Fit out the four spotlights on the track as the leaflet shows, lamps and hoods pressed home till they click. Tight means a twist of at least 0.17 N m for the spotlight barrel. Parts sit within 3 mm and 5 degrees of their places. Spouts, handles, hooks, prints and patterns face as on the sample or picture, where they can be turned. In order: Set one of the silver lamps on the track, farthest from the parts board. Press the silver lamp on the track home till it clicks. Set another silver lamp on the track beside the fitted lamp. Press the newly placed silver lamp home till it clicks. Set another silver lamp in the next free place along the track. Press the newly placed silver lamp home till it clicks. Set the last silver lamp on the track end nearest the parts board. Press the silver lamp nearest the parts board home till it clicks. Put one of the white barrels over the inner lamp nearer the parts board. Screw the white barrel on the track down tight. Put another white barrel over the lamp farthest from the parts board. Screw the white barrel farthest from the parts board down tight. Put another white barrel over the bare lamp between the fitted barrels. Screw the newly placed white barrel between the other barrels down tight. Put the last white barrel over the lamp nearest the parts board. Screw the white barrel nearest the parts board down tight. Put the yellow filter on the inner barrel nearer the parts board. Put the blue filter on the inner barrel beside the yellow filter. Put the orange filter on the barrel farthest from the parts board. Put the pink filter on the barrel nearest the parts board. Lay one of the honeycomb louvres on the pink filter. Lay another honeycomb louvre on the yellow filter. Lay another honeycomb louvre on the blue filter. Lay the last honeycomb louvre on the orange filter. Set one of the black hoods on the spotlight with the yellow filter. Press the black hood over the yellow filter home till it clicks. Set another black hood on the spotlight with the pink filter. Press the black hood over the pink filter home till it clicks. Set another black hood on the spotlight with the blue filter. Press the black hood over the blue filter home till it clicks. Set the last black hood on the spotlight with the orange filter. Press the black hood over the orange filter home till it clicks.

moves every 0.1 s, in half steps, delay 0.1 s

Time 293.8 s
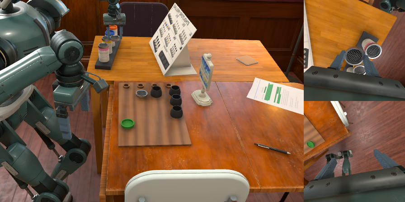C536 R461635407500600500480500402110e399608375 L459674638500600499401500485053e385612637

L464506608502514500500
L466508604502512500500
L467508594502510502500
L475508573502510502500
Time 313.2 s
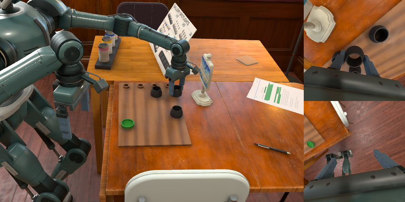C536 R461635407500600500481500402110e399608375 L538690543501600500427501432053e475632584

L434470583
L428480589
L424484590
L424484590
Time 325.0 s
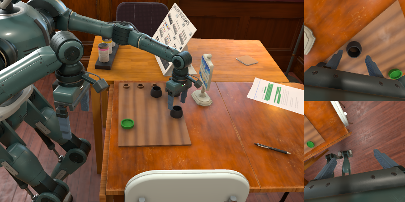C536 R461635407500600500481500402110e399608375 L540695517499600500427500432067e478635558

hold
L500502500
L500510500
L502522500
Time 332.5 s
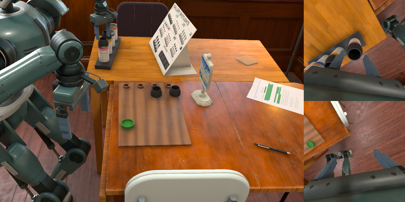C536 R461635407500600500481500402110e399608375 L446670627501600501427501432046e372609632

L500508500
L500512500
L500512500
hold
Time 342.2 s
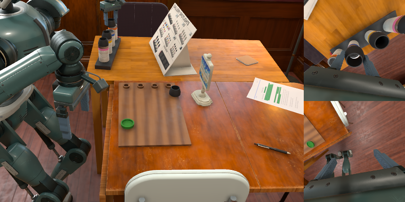C536 R461635407500600500481500402110e399608375 L450670673500600500427500432052e385611637

L491530511
L496526504
L500522500
L502516498
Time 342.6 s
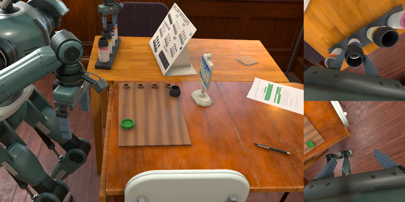C536 R461635407500600500481500402110e399608375 L449676674500600500427500432052e385612637

L500514500
L500510500
L500508500
hold
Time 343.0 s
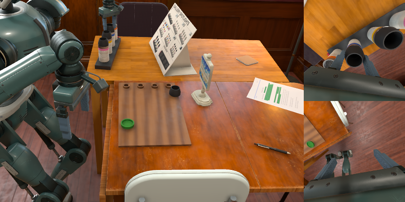C536 R461635407500600500481500402110e399608375 L449678674500600500427500432052e385612637

hold
hold
L500498500500500500512
L500494500
L500474500
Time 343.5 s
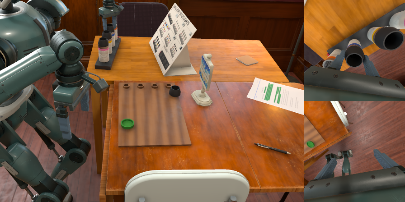C536 R461635407500600500481500402110e399608375 L449678674500600500427500432062e385612637

L500456500
L500460500
L502476500500500500464
L502492500
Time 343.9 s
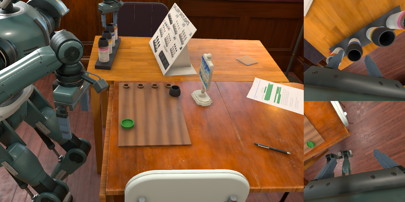C536 R461635407500600500480500402110e399608375 L449671674500600500427500432064e385611637

hold
L500506498
L500510500
L500512500
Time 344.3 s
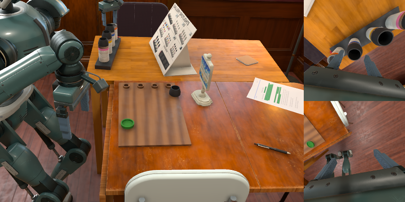C536 R461635407500600500481500402110e399608375 L449671674500600500427500432052e385611637

L500512500
hold
hold
hold
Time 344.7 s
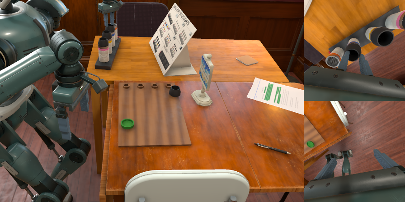C536 R460635407500600500481500402110e399608375 L449672673500600500427500432029e385611637

L504518504
L504526504
L504534504
L504540504
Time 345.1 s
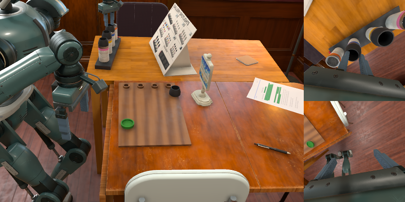C536 R460636407500600500481500402110e399608375 L449672673501600501427501432029e384611637

hold
L505538506
L505524506
L505510506
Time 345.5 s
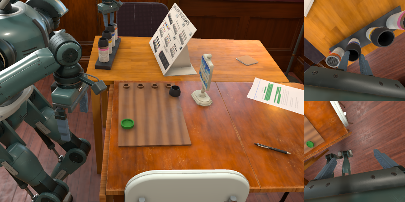C536 R460636406500600500481500402110e399608375 L449672673502600501427502432029e384611637

L505508506
hold
hold
hold
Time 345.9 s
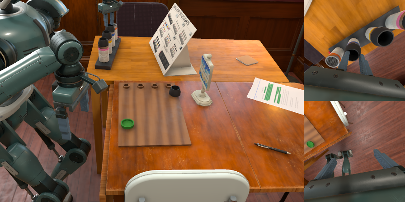C536 R460635407500600500480500402110e399608375 L449672673500600500427500432029e384611637

L508490501e504504502
L515474493500500500538e504506502
L537468464500496500500e512502503
L554474435500494500500
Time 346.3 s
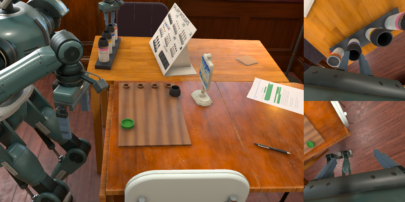C536 R461635408500600500480500402110e399608375 L451669672500600500427500432036e386611637

L566490415500492500500
L572502409500490498500
L571510407500490500500
L571514407500490500500
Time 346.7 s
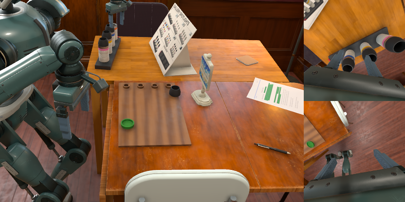C536 R461635407500600500480500402110e399608375 L465667654500600500432500427067e393612638

L572520409498492500500
L572524409498492498500
L572526409500490498500
L572526409500490498500
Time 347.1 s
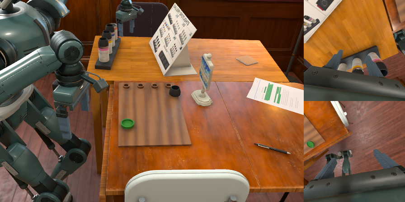C536 R461635407500600500481500402110e399608375 L479671635500600500436500423067e407615639

L572526409500490500500
L570528409498490500500
L570528409498490500500
L570528411500490500500
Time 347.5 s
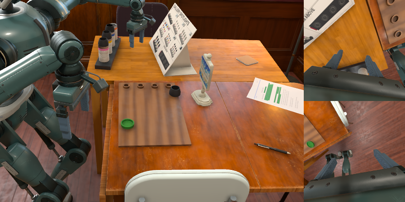C536 R461635407500600500481500402110e399608375 L494677616500600500442500418067e425622636

L570528411500492498500
L570528409500492498500e586526458
L570526411500490500500e586524450
L572526409500490500500e585524442
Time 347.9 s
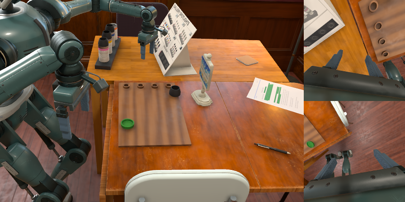C536 R461635408500600500481500402110e399608375 L509682598500600500448500415067e444628627

L570528411500490498500e580524436
L570528411500492498500
L570526411500492498500
L570526409500492500500
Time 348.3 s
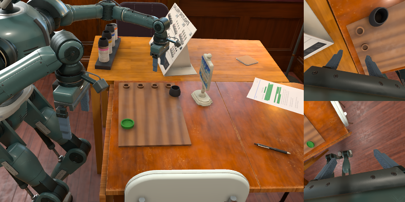C536 R461635407500600500480500402110e399608375 L524688579500600500454500411067e460633612

L568526413500490500500
L563524420500492498500
L548520439500494498500
L532514459500496498500
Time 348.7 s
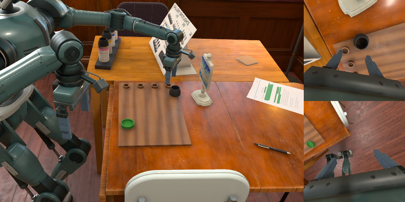C536 R461635407500600500480500402110e399608375 L537693561500600500459500409067e472636593

L518506480
hold
hold
L498500500500500500500
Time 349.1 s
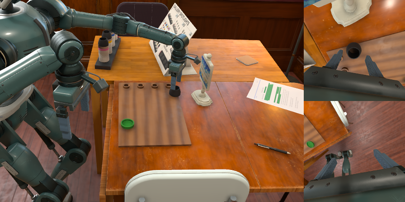C536 R461635407500600500481500402110e399608375 L541694557500600500461500408067e473636589

L498502500
L500512500
L500522502
L500536502
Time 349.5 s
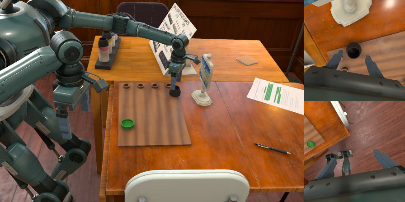C536 R461635407500600500481500402110e399608375 L541696558500600500461500408067e473637589

L500542502
L500540502
L500528500
L500516500
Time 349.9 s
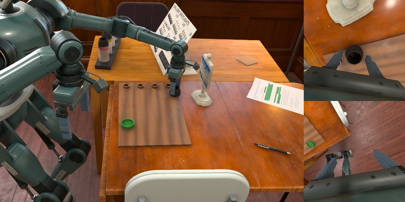C536 R461635407500600500481500402110e399608375 L541704558500600500461500408067e473640587

hold
hold
hold
L500498500500500500460
L500500500500500500460
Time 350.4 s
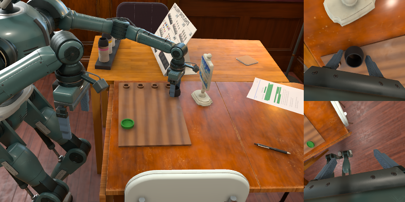C536 R461635407500600500480500402110e399608375 L541705558500600500461500408067e473641587

L500500500500500500460
L500500500500500500460
L500500500500500500490
L500500500500500500490
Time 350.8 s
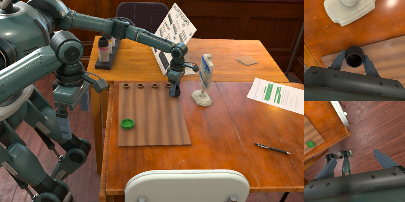C536 R461635407500600500481500402110e399608375 L541705558500600500461500408052e473641587

L500490500500500500490
L500472500e499482510
L497450508e498472522
L486434521
L472436545
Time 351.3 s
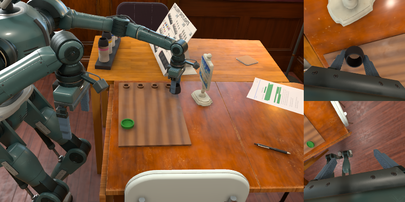C536 R461635407500600500480500402110e399608375 L540698559500600500461500408052e472636592

L457450572
L446468590
L441476596
L441476596
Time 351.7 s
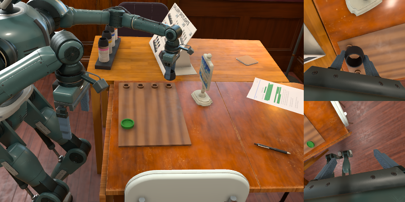C536 R461635408500600500481500402110e399608375 L531688574500600500461500408052e462633610

L441474598
L441476598
L443476596
L441476596
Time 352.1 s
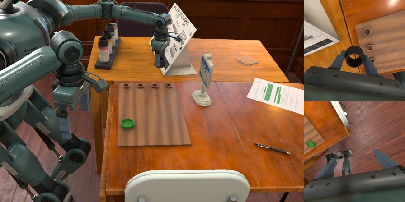C536 R461635407500600500481500402110e399608375 L518683595500600500461500408052e447629624

L441476596
L441476596
L443476596
L441476598
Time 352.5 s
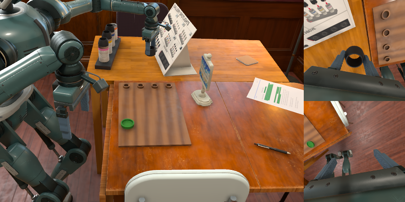C536 R461635407500600500480500402110e399608375 L506678615500600500461500408052e431624634

L443476596
L441476598
L441476598
L441476598
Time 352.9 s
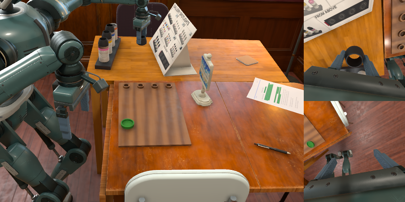C536 R461635407500600500480500402110e399608375 L493673635500600500460500408052e417619638

L441476596
L441476596e454490506
L441474598
L443476598
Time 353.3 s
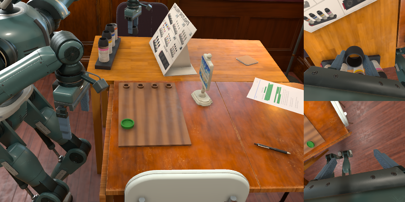C536 R461635407500600500481500402110e399608375 L481668655501600499461499408052e407616639

L441476598502498502500
L441482596
L441490596
L441508594
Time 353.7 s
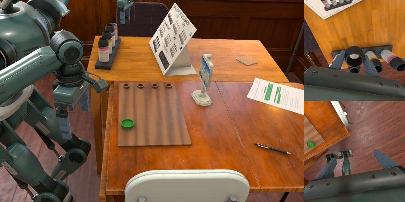C536 R461635407500600500481500402110e399608375 L469663675500600499461500408052e404614639

L446528586
L457536570
L471532551
L483520530
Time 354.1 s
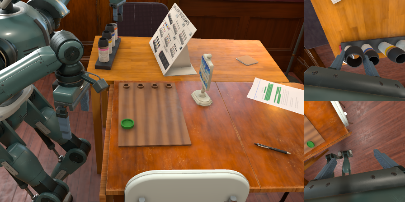C536 R461635407500600500481500402110e399608375 L458669692500600499461500408052e406615639

L493508513
hold
hold
hold
L500500500
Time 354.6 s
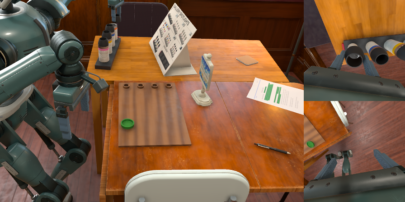C536 R461635407500600500480500402110e399608375 L457670694500600500461500408052e407616639

L494502503
L485504507500500502500
L475506512
L473510513
L477512512
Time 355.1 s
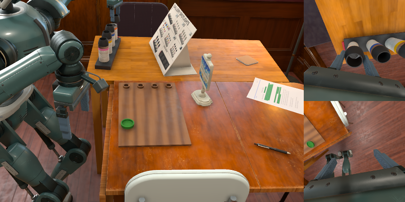C536 R461635407500600500481500402110e399608375 L453672696500600500461500408052e405615639

L485514507
L492516505
L496516502
L500516500
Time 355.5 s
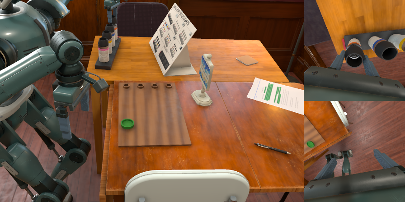C536 R461635407500600500481500402110e399608375 L451675698500600500461500408052e405616639

L500516498
L502514500
L500508500
L500504500
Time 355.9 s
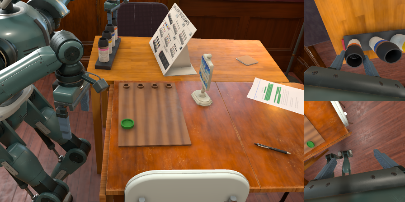C536 R461635407500600500481500402110e399608375 L451678698500600500461500408052e405616639

hold
hold
L500500500500502500512
L500494500
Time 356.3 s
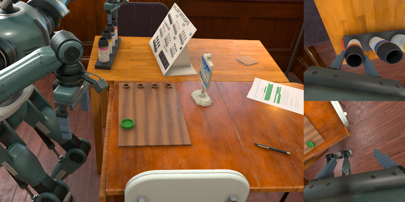C536 R461635407500600500481500402110e399608375 L451678698500600500461500408057e405616639

L500474500500500500500
L500456500
L500460500
L502478500500500500464
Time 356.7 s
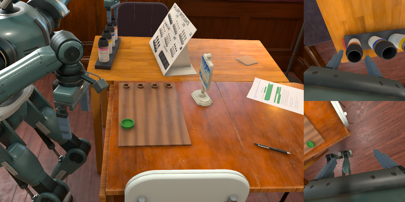C536 R461635407500600500480500402110e399608375 L451671698500600500461500408064e404615639

L502492500
L502500500
L500506500
L500508500
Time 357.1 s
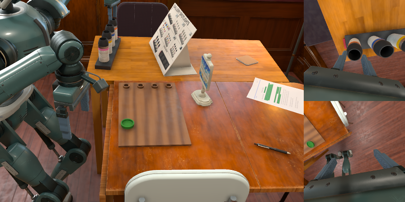C536 R461635407500600500481500402110e399608375 L451671698500600500461500408034e404615639

L500510500
L500512500
hold
hold
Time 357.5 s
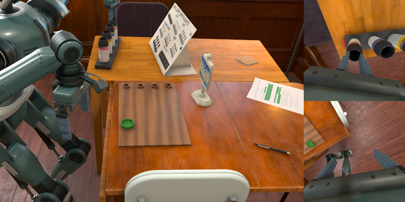C536 R460635407500600500481500402110e399608375 L451671698500600500461500408028e404615639

hold
L500520500
L500528500
L500534500
L500540502
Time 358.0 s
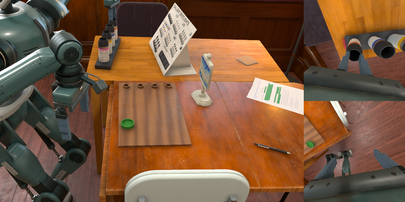C536 R460636407500600500480500402110e399608375 L451672697501600500461501408027e405615639

L500542502
L500538502
L500526502
L500512502
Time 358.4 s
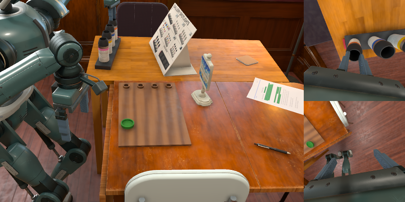C536 R460636407500600500480500402110e399608375 L451672697501600500461500408027e405615639

L500510502
hold
hold
hold
L486500503
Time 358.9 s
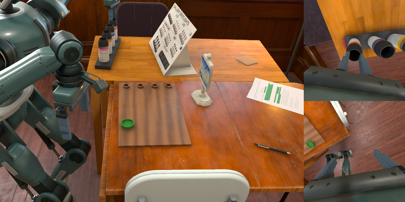C536 R460635407500600500480500402110e399608375 L451672698500600500461500408028e405615639

L469488507500500502540
L441476514500500500540e458492498
L421468518502500500535e445492497
L407472519
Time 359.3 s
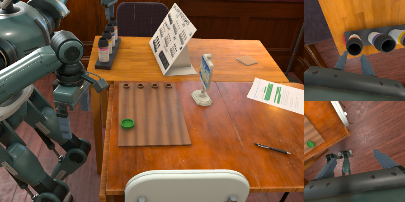C536 R461635407500600500481500402110e399608375 L442668699500600500461500408048e397614639

L409480519
L429486515
L453490511
L476496504
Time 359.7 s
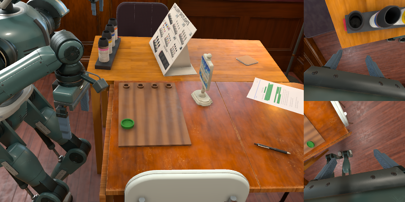C536 R461635407500600500481500402110e399608375 L426664703500600501461501408069e388612638

hold
L500500500
hold
hold
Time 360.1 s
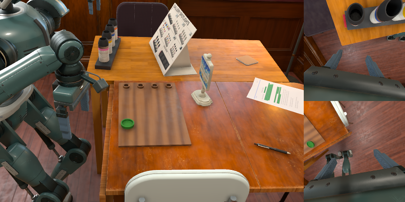C536 R461635407500600500481500402110e399608375 L424664703500600501461500408069e388612638

hold
hold
hold
hold
